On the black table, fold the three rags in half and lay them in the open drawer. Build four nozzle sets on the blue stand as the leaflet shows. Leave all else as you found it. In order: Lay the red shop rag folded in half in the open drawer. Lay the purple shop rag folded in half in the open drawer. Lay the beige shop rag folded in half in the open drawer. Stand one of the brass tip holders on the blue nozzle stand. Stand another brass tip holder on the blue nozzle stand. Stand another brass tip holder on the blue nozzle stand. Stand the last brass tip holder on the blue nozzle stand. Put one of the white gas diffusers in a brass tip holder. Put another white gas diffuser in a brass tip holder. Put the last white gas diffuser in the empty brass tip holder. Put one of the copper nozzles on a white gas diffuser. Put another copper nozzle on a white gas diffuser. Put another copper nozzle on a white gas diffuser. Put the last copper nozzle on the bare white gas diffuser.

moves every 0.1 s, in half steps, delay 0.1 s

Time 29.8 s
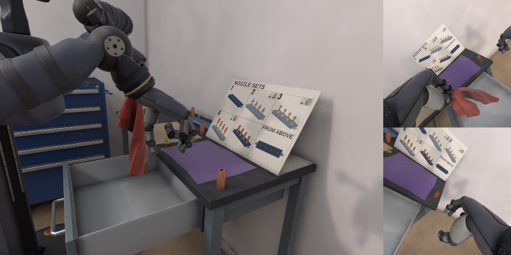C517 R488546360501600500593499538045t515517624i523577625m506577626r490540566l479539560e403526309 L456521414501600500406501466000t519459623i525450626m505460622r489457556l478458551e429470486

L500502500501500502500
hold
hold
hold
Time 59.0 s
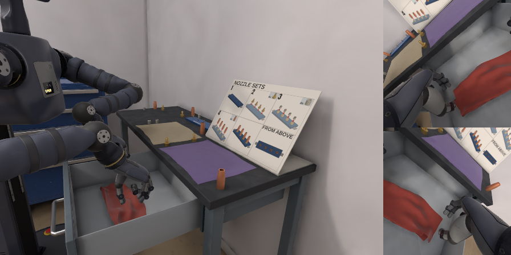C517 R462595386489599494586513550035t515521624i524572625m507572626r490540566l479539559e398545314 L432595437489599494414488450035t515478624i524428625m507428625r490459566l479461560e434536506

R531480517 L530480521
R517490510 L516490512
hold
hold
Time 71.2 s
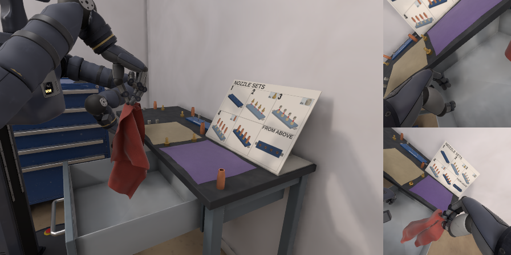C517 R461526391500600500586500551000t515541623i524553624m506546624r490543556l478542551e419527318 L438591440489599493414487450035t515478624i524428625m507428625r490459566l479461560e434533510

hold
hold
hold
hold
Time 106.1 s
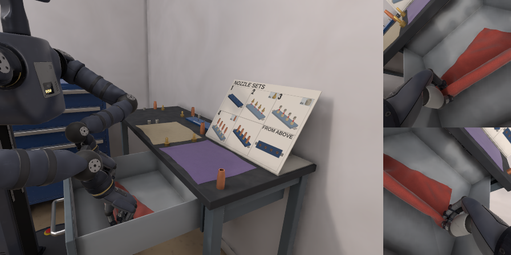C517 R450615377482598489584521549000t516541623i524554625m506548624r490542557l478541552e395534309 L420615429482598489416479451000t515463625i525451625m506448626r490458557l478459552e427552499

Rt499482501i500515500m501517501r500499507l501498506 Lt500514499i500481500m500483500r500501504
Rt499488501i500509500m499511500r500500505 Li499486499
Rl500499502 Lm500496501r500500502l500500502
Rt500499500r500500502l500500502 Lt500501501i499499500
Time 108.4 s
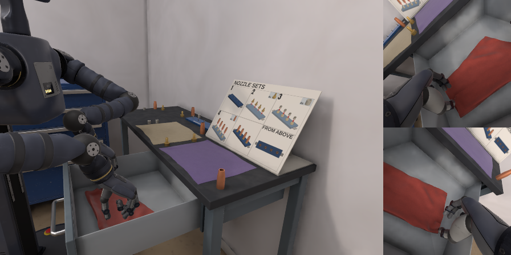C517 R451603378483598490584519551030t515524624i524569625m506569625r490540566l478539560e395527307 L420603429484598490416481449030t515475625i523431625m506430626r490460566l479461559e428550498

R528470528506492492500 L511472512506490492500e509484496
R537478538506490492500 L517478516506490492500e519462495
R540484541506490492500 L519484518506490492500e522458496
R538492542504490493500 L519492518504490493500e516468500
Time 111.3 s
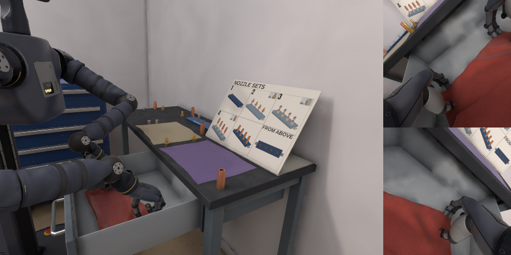C517 R468621397500600500586500551032t515523624i524570625m506570625r490540566l478539560e402553321 L429621437501600500414501450031t515476625i523430625m506430625r490460566l479461559e427552499

Rt500504500i500497500m500496500 Lt500494500i501504500m500505500
Rt500505500 Lt500493500i500505500
Ri500497500m500496500 Li500505500m500505500
Rt500504500i500497500m500496500 Lt500494499i500505500m500505500
Rt500503500i500497500m500496500 Lt500494499i500505500m500505500
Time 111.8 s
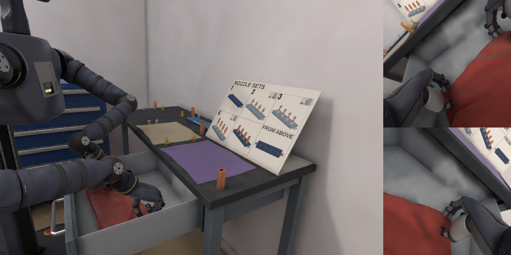C517 R468621397500600500586500551023t515528624i524567625m506566625r490540566l478539560e402553321 L429621437501600500414501450020t515470625i524435625m506435625r490460566l479461559e427552499

Rt500503500i500497500m500496500 Li500505500m500505500
Rt500503500i500497500m500496500 Lt500496500i500505500m500505500
Rt500503500i500497500m500496500 Lt500497500i500504500m500505500
Rt500504500i500497500m500496500 Lt500497500i500504500m500505500
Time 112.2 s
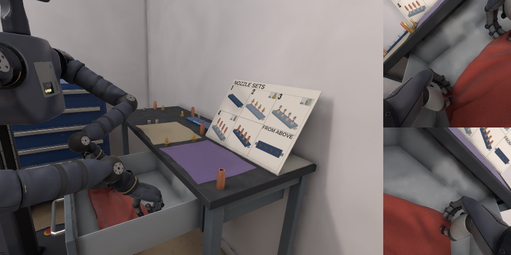C517 R468621397500600500586500551016t515531624i524563625m506561625r490540566l478539560e402553321 L429621437501600500414501450008t515465624i524442625m506441625r490460566l479461559e427552499

Rt500504500i500496500m500496500 Lt500496500i500504500m500505500
Rt500504500m500496500 Lt500495500i500504500m500505500
Rt500504500i500496500m500495500 Li500505500m500505500
Rt500504500i500496500m500495500 Lt500493500i500505500m500506500
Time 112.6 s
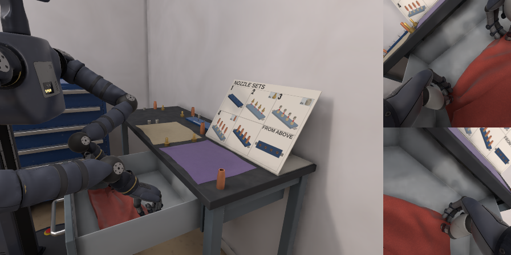C517 R468621397500600500586500551007t515536624i524559625m506556625r490540566l478539560e402553321 L429621437501600500414501450003t515464625i524446625m507445626r490460566l479461559e427552499

Rt500504500i500496500m500495500 Lt500497499i500505499m500501499
Rt500504500i500496500m500495500 Lt500494498m499503498
Rt500505500i500496500m500495500 Lt500489496i499503498m499506497r500500499
Rt500506500i500495500m500494500 L501504502t501483495i498504499m499509497r500500497l500500497
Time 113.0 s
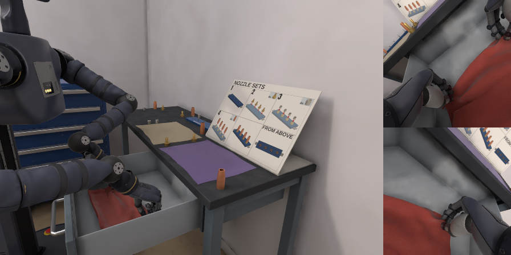C517 R468621397500600500586500551000t515538625i524555626m506551626r490540566l478539560e402553321 L429621437501600500414500450000t515462625i524451625m506446626r490460566l479461559e427552499

Rt500503499i500494500m500495499 Lt501481494i498506498m499510496l501500497
Ri500494499m500498498 Lr500500497
Rt500507498i499495499m499496498 Lr500500497l501499498
Rt500513496i498496498m499494497r500500499l501500499 Ll500500498
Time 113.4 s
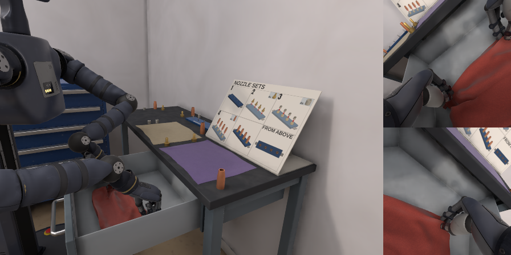C517 R468621397500600500586500551000t515536626i525551626m507550626r490540566l478539560e402553321 L429621437501600500414500450000t515458625i523452625m506448625r490460562l479461556e427552499

Rt501518494i497494497m499491496r500500497l501500497 Lr500500497l500500498
Rt502522493i497493497m499489495 Lr500500497l500500498
Rr500500497l501500497 Ll500499498
Rm498490495r500500497l501500497 Lr500499498l500499498
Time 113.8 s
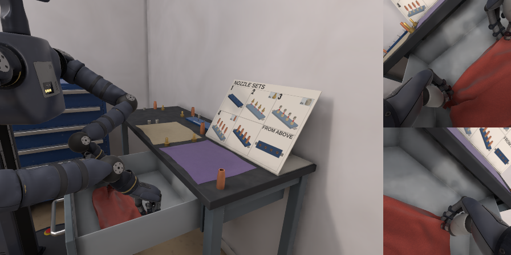C517 R468621397500600500586500551000t515537626i524553626m508550627r490540563l479539557e402553321 L429621437501600500414500450000t515458625i523452625m506448625r490460559l479460554e427552499

Ll500499498
Rr500500497l500500498 Lr500499498
Rr500501497l500500498 Lr499499499l500499499
Rl500500498 Lr499499499
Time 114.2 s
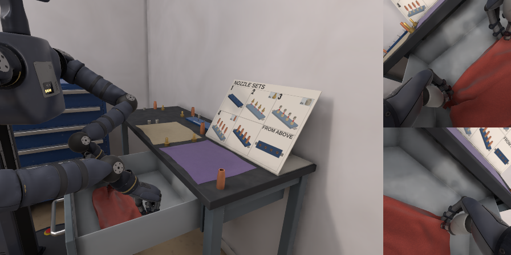C517 R468621397500600500586500551000t515537626i523553626m508550627r490540560l479539554e402553321 L429621437501600500414500450000t515458625i523452625m506448625r490459557l478459551e427552499

Rr500501497l500501498 Lr499499499
Lr500498499
Rr500501498l500501499
Rl500501499
Rr499501499
Rr499501499l500501499
Rr499502499
hold
Rr500501500
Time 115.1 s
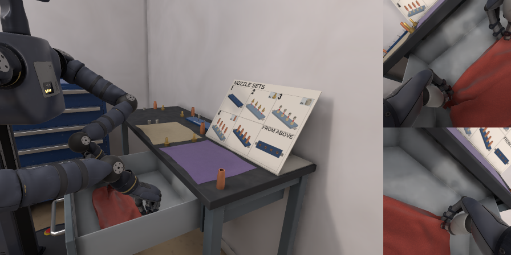C517 R468621397500600500586500551000t515537626i523553626m508550627r490543556l478542551e402553321 L429621437501600500414500450000t515458625i523452625m506448625r490457556l478458551e427552499

R500500500 L500500500
R500496500 L500494500
R500488500 L501488502
R500480500 L501480502
R500476500 L498476501
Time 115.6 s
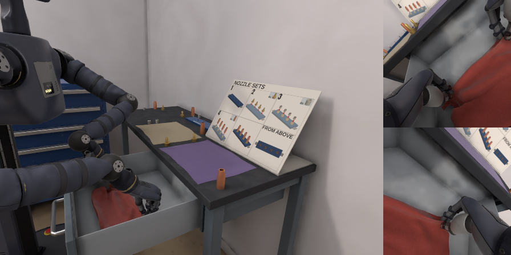C517 R468618397500600500586501551000t515537626i523553626m508550627r490543556l478542551e402552320 L429618437500600500414500450000t515456624i524450625m505451624r490457556l478458551e427551500

R500474500 L500476500
R500472500499500502500 L502474499499500504500e509484504
R502470499495500505500 L502470499496500507500e511480510
R501468498496500507500 L502468499496500507500
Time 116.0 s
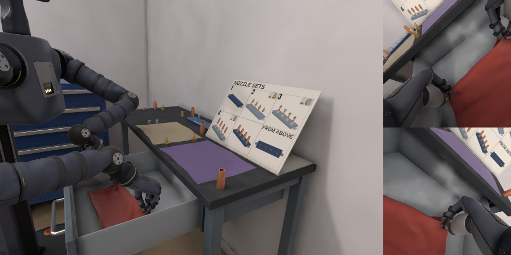C517 R468612397497600498586503551000t515537626i523553626m508550627r490543556l478542551e404550319 L429612437497600498414497450000t515456624i524450625m505451624r490457556l478458551e429548501

R499468496496500509500 L502468499496500507500t501490496i498505498m500503499
R501472496496500507500 L501474498496500507500r500500501
R501478498497500505500 L501480498497500505500t501492497i499504498m500502499r500500499
R499490498 L502488499t500498499i500502499m501500500r500501501l500500501
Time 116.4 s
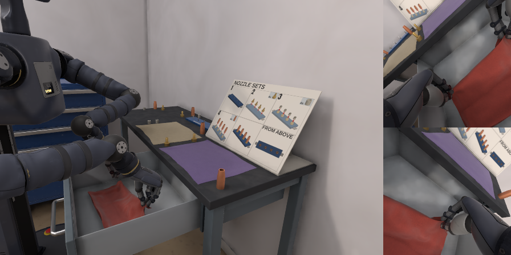C517 R468607396493600496586508550000t515537626i523553626m508550627r490543556l478542551e406547319 L429607437493600496414492450000t515457624i524450625m506451625r490457556l478458551e430546503

Li500501499m500499500r500501503l501501502
Lr500501504l501501503
R500500500 Lr500501503l501501503
Lm500501500
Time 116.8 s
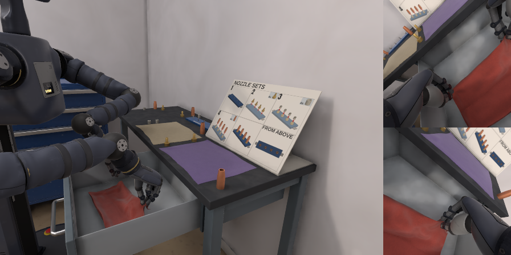C517 R467606396492600496586509550000t515537626i523553626m508550627r490543556l478542551e406547319 L429606437493600496414492450000t516457624i524449625m506450625r490458560l479459554e430545503

L500502500t499500499i500499500m500498500r500501501
L499504498t499511501i502489502m501487502r500500502l501501502
L499508496501500498500t499522501i500478501m501475502r500500502l501502503
L499512496503500495500t500524501i500481500m500481500r500500502
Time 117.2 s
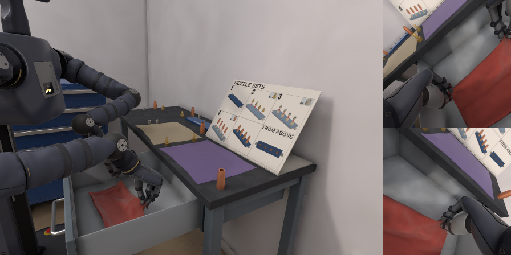C517 R468606396492600496586509550000t515537626i523553626m508550627r490543556l478542551e406547319 L429607436494600496414493450013t515467625i525439627m506438626r490459562l479461556e430546502

L499514496504500493500i499485499m500485499r500500502l500501502
L498514494i499493499m500494499r500500502l500500502
L497516497503500495500r500500502
L498518499502500493500r500500502
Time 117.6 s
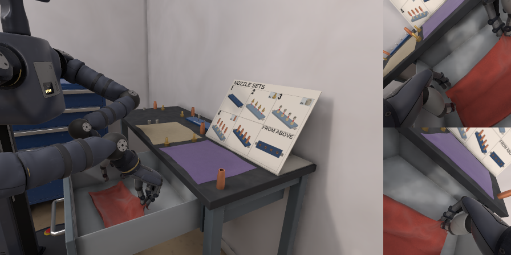C517 R468606396492600496586509550000t515537626i523553626m508550627r490543556l478542551e406547319 L429610436498600499414497450043t515483625i524424625m506424625r490459564l479461559e429548499

L498520499503500495500e488522495
L499522498r500501501e484528500
L500524500
L501526502
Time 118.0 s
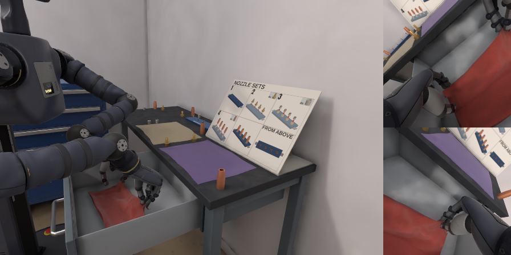C517 R468606396492600496586509550000t515537626i523553626m508550627r490543556l478542551e406547319 L429615435500600500414500449044t515483625i524424625m506424625r490460566l479461559e427552499

L501526502
L500520500
L500516500
L500514500
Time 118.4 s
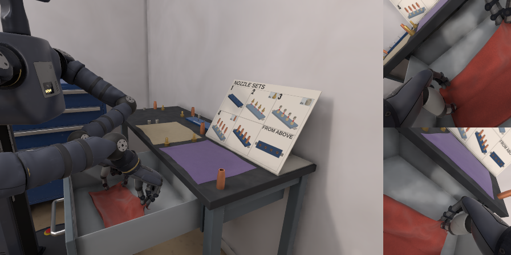C517 R468606396492600496586509550000t515537626i523553626m508550627r490543556l478542551e406547319 L429620436500600500414500449044t515483625i524424625m506424625r490460566l479461559e425554499

L498512501
L498508501
Li500499500
L498506501500500500500
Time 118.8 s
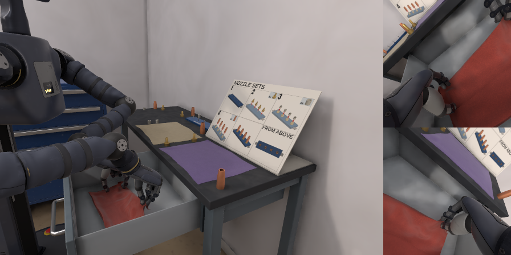C517 R467606396492600496586509550000t515537626i523553626m508550627r490543556l478542551e406547319 L429621436501600500414501450044t515483625i524424625m506424625r490460566l479461559e425555499

hold
Lm500499501
Lt500498500m500500501
Lt500494499i500504500m500504500
hold
Lt500495500i500504500m500505500
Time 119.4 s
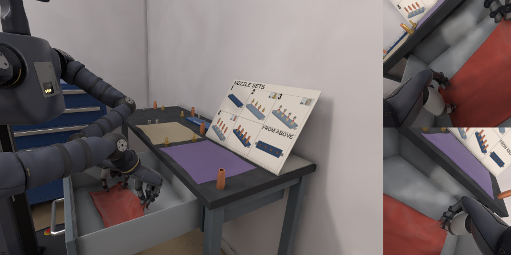C517 R467606396492600496586509550000t515537626i523553626m508550627r490543556l478542551e406547319 L429621436501600500414501450037t515479624i524426625m506427625r490460566l479461559e425555498

Lt500497500i500504500m500504500
Lt500497500i500504500
Lt500496500i500504500m500504501
Li500504500
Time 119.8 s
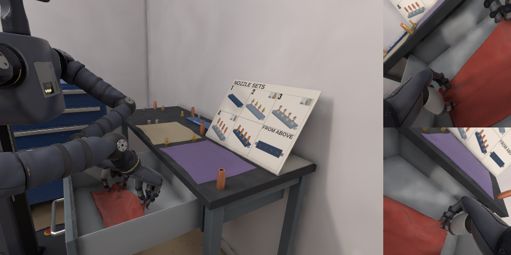C517 R467606396492600496586509550000t515537626i523553626m508550627r490543556l478542551e406547319 L429621436501600500414501450031t515476624i524430625m506430624r490460566l479461559e425555498

Lt500496500i500504500m500504501
Lt500496500i500504500m500504500
Lt500496500i500504500m500504500
Lt500496500m500504501
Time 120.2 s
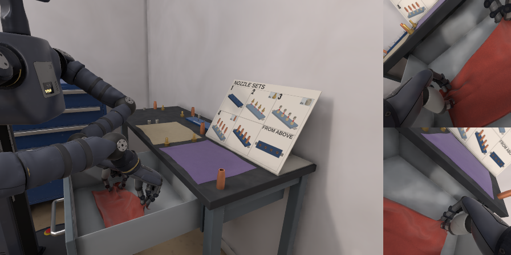C517 R467606396492600496586509550000t515537626i523553626m508550627r490543556l478542551e406547319 L429621436501600500414501450021t515471624i524435625m506436625r490460566l479461559e425555498

Lt500496500i500503501m500503501
Lt500496500i500503501m500503501
Lt500496500i500503500m500504500
Lt499496500i500505500m500504500
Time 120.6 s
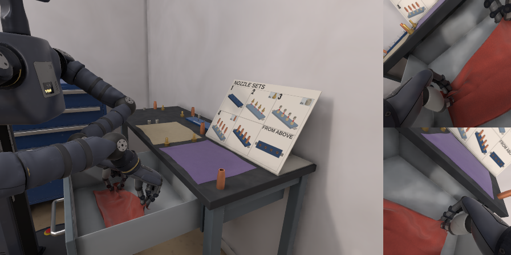C517 R467606396492600496586509550000t515537626i523553626m508550627r490543556l478542551e406547319 L429621436501600500414501450012t516467624i523440625m506440625r490460566l479461559e425555498

Lt499496500i500505500m500504500
Lt500495500m500504501
Lt500495500i500504500m500504501
Lt500495500i500504500m500504501
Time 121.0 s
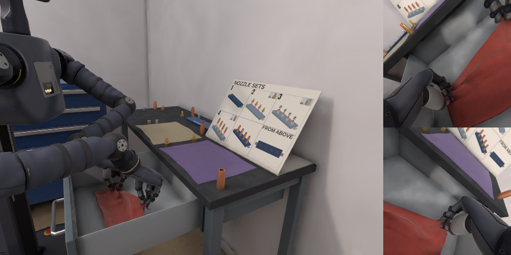C517 R467606396492600496586509550000t515537626i523553626m508550627r490543556l478542551e406547319 L429621436501600500414501450003t515463625i523445625m506445625r490460566l479461559e425555499

Lt500494499i500505500m500505500
Lt500493500i500505500m500500499
Lt500496499i500506499m500499500
Lt500490497i499504499m500504499
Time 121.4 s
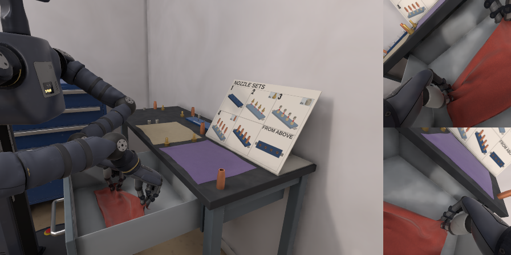C517 R467606396492600496586509550000t515537626i523553626m508550627r490543556l478542551e406547319 L429621436501600500414501450000t515462626i524448626m507447625r490460566l479461559e425555499

Lt501482493i498507497m499509497r500500498l500499498
Lt502475490i497510496m499512495r500500497l500500497
Lt502474490m499511495
Li497511495r500500497l501500497
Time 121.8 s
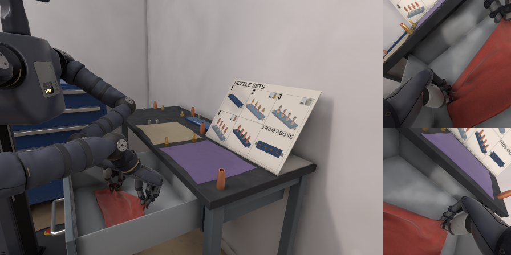C517 R467606396492600496586509550000t515537626i523553626m508550627r490543556l478542551e406547319 L429621435501600500414501450000t515462626i524449626m507449625r490460564l479461557e425555499

Lm498510495r500500497
Ll501499498
Li496509496r500500497l500500498
Ll500500498
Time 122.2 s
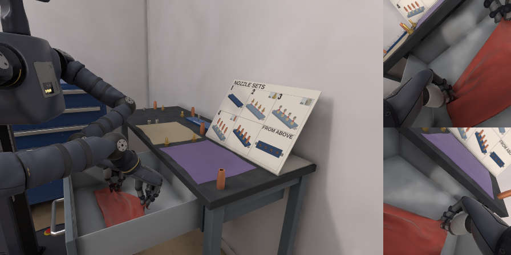C517 R467606396492600496586509550000t515537626i523553626m508550627r490543556l478542551e406547319 L429621435501600500414500450000t515462626i525451625m507449625r491460560l479460554e425555499

Lr500499497l500500498
Ll500499498
Ri498491496
Lr499499499l500499499
Ll500499499
Lr499499499
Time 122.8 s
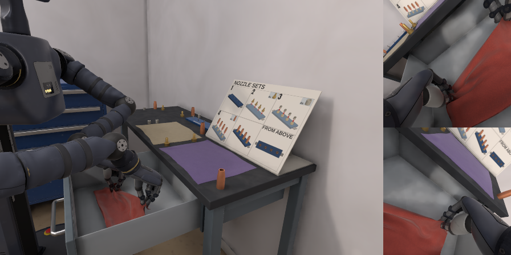C517 R467606396492600496586509550000t516537626i524553626m508550627r490543556l478542551e406547319 L429621435501600500414500450000t515462626i525451625m507449625r490458556l478459551e425555499

Lr500499499l500499500
Lr500498499
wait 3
L501502502
L501498502
L501490502
L498480501
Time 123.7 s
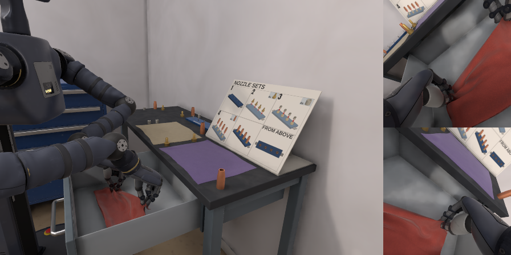C517 R468606396492600496586509550000t516537626i524553626m508550627r490543556l478542551e406547319 L429620436500600500414500450000t514462626i524451625m507449625r490457556l478458551e425555499

L498476501
L500474500
L502472501499500502500e510484506
L502470501496500507500
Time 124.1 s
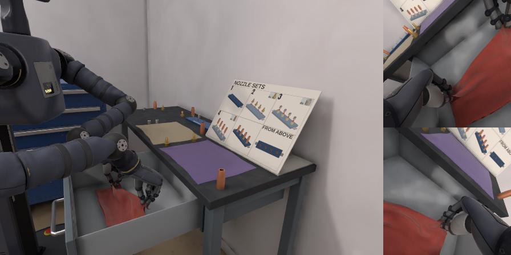C517 R468606396492600496586509550000t516537626i524553626m508550627r490543556l478542551e406547319 L429614436500600500414500450000t514461625i524451625m507449625r490457556l478458551e426552499

L502468501496500509500
L502468501496500507500
L504472501495500505500
Ri498491497 L503478503497500505500
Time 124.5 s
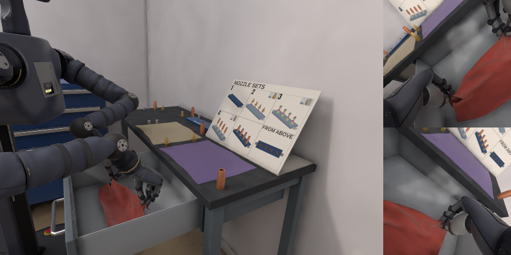C517 R468606396492600496586509550000t516537626i524553626m508550627r490543556l478542551e406547319 L430608436494600496414493450000t514461625i524451625m507449625r490457556l478458551e428550503

L502488501
hold
hold
hold
